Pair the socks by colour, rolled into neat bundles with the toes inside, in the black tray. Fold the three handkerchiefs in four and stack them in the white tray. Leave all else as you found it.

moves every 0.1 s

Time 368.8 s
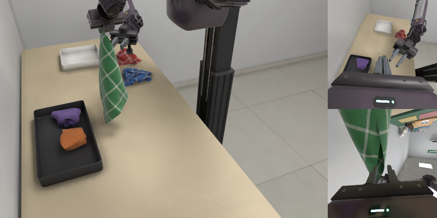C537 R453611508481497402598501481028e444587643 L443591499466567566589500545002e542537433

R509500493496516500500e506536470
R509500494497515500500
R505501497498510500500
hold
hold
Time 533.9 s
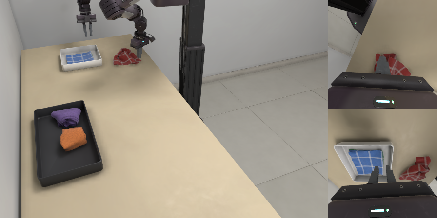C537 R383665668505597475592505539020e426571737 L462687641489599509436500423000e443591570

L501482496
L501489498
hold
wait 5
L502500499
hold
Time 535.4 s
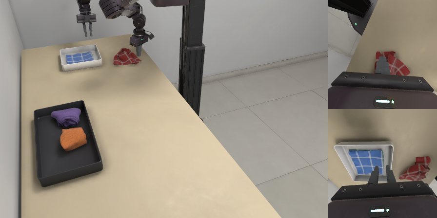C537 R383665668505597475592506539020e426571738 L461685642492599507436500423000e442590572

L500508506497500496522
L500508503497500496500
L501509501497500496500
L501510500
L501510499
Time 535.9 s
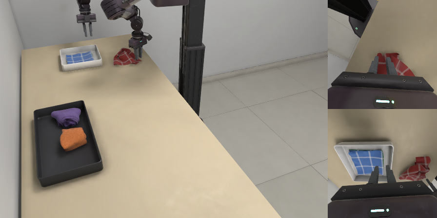C537 R383665668505597475592506539020e426571737 L461691644499600501436500423022e443593577

L501510499
L500509499500500500504
L501505499
L500502498500500500508
L499501498
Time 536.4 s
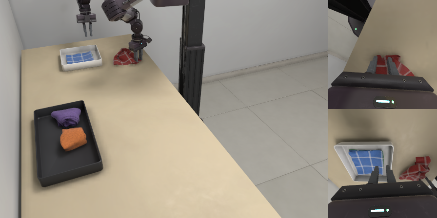C537 R383665668505597475592506539020e426571737 L461694643499600501436500423029e444595577

L499501498e498497501
Re497497497 L500501498
L501501499
L502502499
L502503499
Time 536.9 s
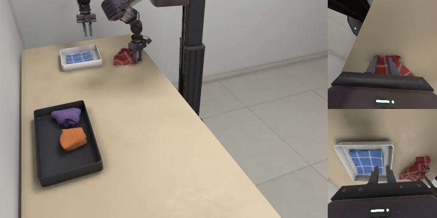C537 R383665668505597475592506539020e426570737 L460695643499600501436500423030e443594577

hold
hold
L502502499500500500494
hold
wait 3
L501502499
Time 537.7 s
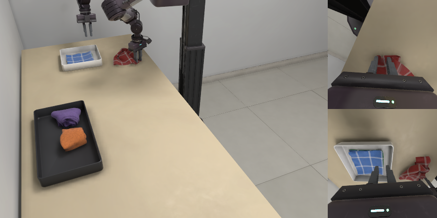C537 R383665668505597475592506539020e426570737 L460695643499600501436500423024e443595577

L501502499500500500494
hold
hold
hold
L502502499500500500495
hold
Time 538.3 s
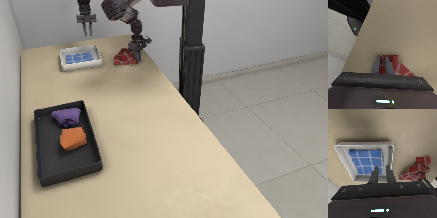C537 R383665668505597475592506539020e426570737 L460695643499600501436500423014e443595577

hold
hold
L501502499500500500496
hold
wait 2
L501502499501500500497
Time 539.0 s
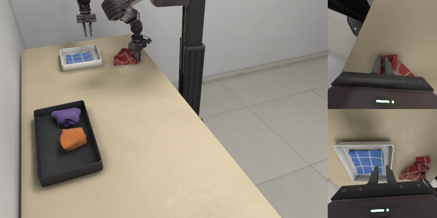C537 R383665668505597475592506539020e426570737 L460695643499600501436500423005e443595577

hold
hold
hold
L502502499500500500497
hold
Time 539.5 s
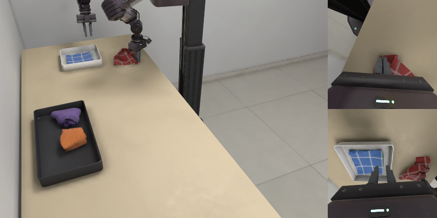C537 R383665668505597475592506539020e426570737 L460695643499600501436500423002e443595577

hold
hold
hold
L501502498500500500504
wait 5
L502494497
L502485496
L502481497
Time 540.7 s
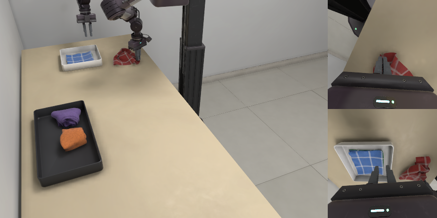C537 R383665668505597475592505539020e426570737 L460692642499600501436500423002e443593576

L502480497
L503481497
L502482497
L501489497
hold
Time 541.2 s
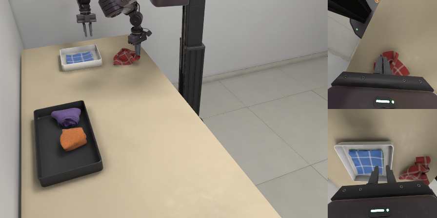C537 R383665668505597475592506539020e426570737 L461683641499600501436500423002e442590574

hold
hold
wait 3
L499488497500502501500e496490498
L497477494500504501500e493481495
L495473493500504500500e490471495
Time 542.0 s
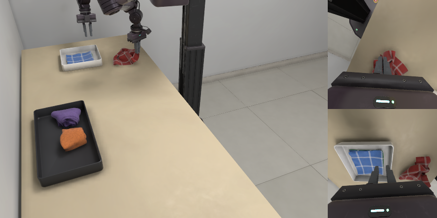C537 R383665668505597475592506539020e426570737 L460678640498600501434500425002e440586573

L494472493501504500500e490466494
L493471493501505501500e491463494
L493471492500505501500e494466495
L493471492500505500500e497468493
L493470491500505500500e498464490
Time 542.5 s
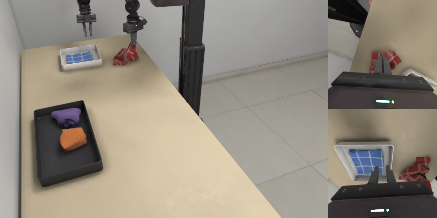C537 R383665668505597475592506539020e426570737 L456663636498600502427500431002e436567570

L492469491500506500500e500466489
L491469491500506500500e503473486
Re498502497 L491469491501506500500e506476482
L490468490501507500500e508469483
L489467489500507500500e510463485
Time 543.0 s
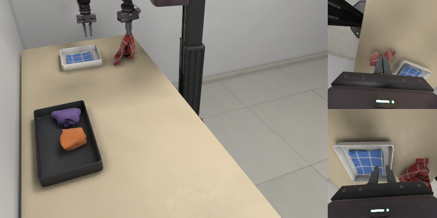C537 R383666668505597475592505539020e426571737 L451647632498600504420500439002e438550562

L488465490500507501500e512466485
L488466490500507500500e513472483
L488466489500507500500e517467484
L487465488501507500500e520468484
L487466488501506500500
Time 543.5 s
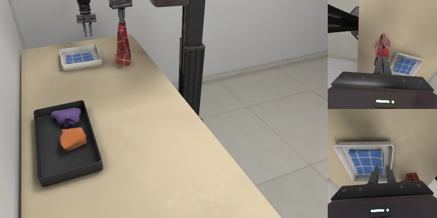C537 R383665668505597475592505539020e426571737 L442626625498600505412500452002e447531553

L493479493500503500500
L498493497
hold
L501500500
hold
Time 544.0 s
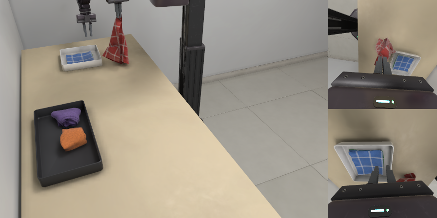C537 R383665668505597475592506539020e426570737 L440621624498600505411500454002e449528551

hold
hold
L502500499
hold
hold
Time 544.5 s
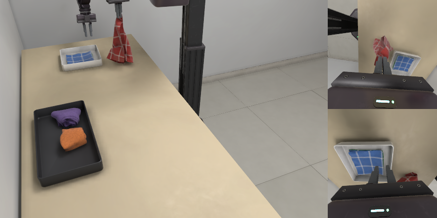C537 R383665668505597475592506539020e426570738 L440621624498600505411500454002e449528551

hold
hold
L501500499500501501500
hold
B500501501
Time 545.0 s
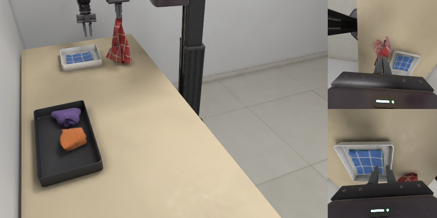C537 R383665668505597475592506539020e426570738 L440621624497600504411500455002e449528551

L502499499 B500510510
B500525524
B500539537
B499547544
R503498493501500500500 B499546544
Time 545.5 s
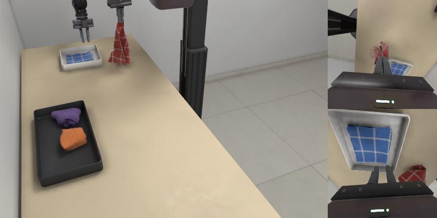C537 R384665640508597475587506548020e420570713 L446621601497600504416500446002e464528528

B500537535
B500521521
hold
hold
hold
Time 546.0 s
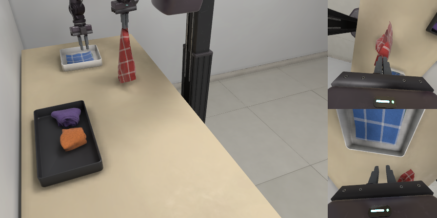C537 R388665621509597476584505554020e418570697 L452621587496600504420499440002e472528517

R501499497
hold
hold
hold
hold
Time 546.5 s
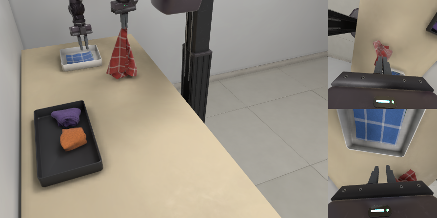C537 R388665619509597476584505554020e417570696 L452621585496600504420500440002e473528516

hold
hold
hold
hold
hold
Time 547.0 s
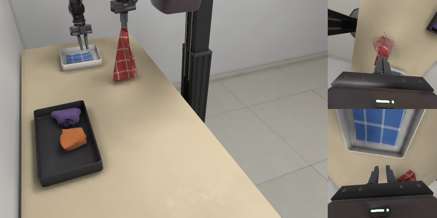C537 R387666621510597476584505554020e418571696 L451621587497600504420500441002e473528516

hold
hold
hold
hold
R507495499495502497500 L495492491500502500500
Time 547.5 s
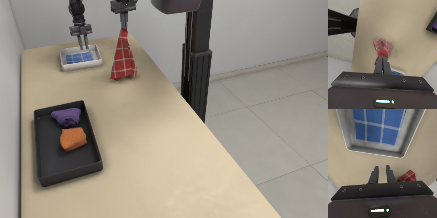C537 R387665621510597476584505554020e418570696 L451621587497600504420500440002e473528516

R513490499489503493500 L488484482500503500500
R515489500487503492500 L486482480500504500500
R515489500487503492500 L486483481500504500500e515487493
R514490498486504492500 L486483482500504500500e516482497
R513491497486504492500 L487484483500504500500e514486498
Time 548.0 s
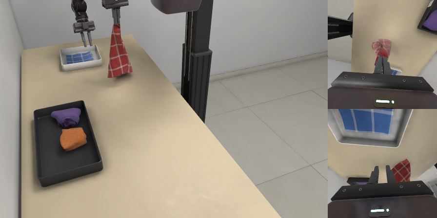C537 R394660621521586453588505547020e424571707 L443612577497600504416500446002e481522512

R513492497487504492500 L488485483500504500500
R512493496487503493500 L488484483500504501500
R511493495487503493500 L489485485500504501500
R510494495487504492500 L490486486499504500500
R510495495487504492500 L491487487499504500500e505489505
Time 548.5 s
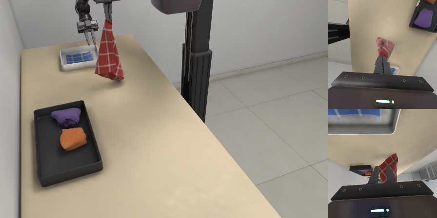C537 R400657618528568432592502540020e430574714 L436604568497600504412500453002e486519510

R508495495487503492500 L492487489500504500500e508485506
R508496494488502494500 L493487489500503500500e507488505
R508497493489501495500 L493488489500502500500
R509498490489500496500 L494489490500502500500
R509499488489500496500 L493488491
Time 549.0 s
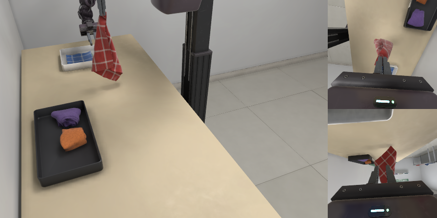C537 R404655615533547418593500537020e433578715 L431597563498600505409500458002e490513512

R509500487490500496500 L494489491500502500500
R510500485490500496500 L495490492
R510501484489500496500 L496490493500502500500e502493505
R510501483489500496500 L496490493e503491507
R510502482490501496500 L497490494500502501500e503492507
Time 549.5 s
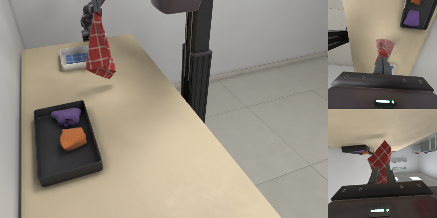C537 R408656608536529411593500538020e433585711 L428592559498600505408500461002e492510514

R509503483491501496500 L497491494e502493507
R506502489494500498500 L499494496500501500500e500495505
hold
hold
hold
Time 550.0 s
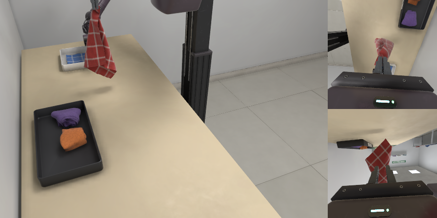C537 R411657602537517409593500537020e433590708 L426589557498600505407500463002e493508516

hold
hold
R501499499
R501499498
hold
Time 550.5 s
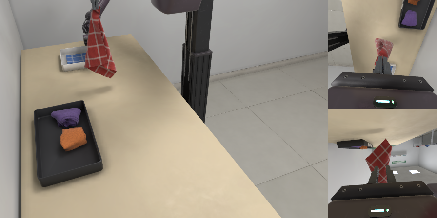C537 R411657602537517409593500537020e433590708 L426589557498600505407500463002e493508516

L502499499
hold
hold
L502500499
hold
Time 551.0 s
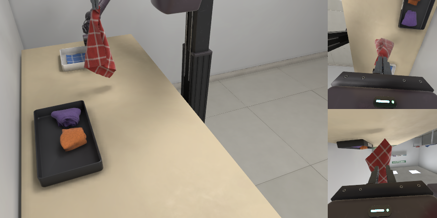C537 R411657602537517409593500537020e433591708 L426589557498600505407500463002e493508516

hold
hold
hold
hold
hold
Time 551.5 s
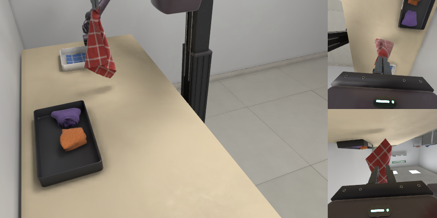C537 R411657602537517409593500537020e433590708 L426589557498600505407500463002e493508515

hold
hold
hold
hold
hold
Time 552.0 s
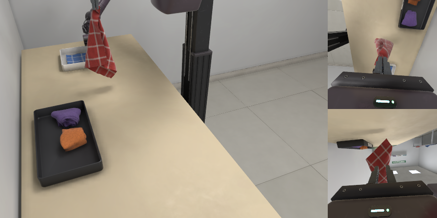C537 R411657602537517409593500537020e433590708 L426589557498600505407500463002e493508515

hold
hold
hold
hold
hold
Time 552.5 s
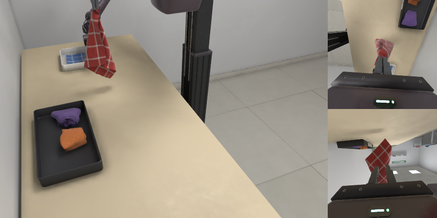C537 R411657602537517409593500537020e433590708 L426589557498600505407500463002e493508515

hold
hold
hold
hold
hold
hold
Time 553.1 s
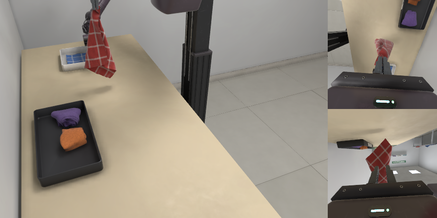C537 R411657602537517409593500537020e433591708 L426589557498600505407500463002e493508515

R513487502498507500500
R524475504496513500500
R529471505496516500500
R527470501495516500503
R524471496495516500500
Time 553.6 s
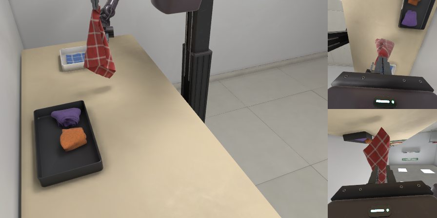C537 R422645603515511402599502516020e445585722 L427589557498600505407500463002e493508515

R521472493495516499500
R519473490495516499500
R516476489495515500500e504497504
R510485494497509500500e498498500
R504494498e495498498
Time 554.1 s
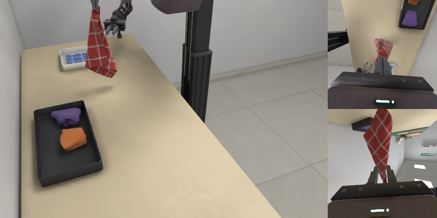C537 R430633599489504401599501489023e450581727 L426589557498600505407500463002e493508516

Re494499497
hold
R501499499e494498497
R505490494498505500500e494501496
R508480487496512500500
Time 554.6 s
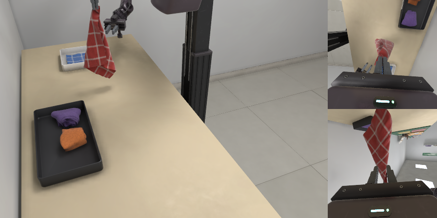C537 R430631598486502401599500486023e447580725 L426589557498600505407500463002e493508516

R509476481497515500500
R508475478499516500500
R507476474500516501500
R508477470500516500500
R509478467500516500500
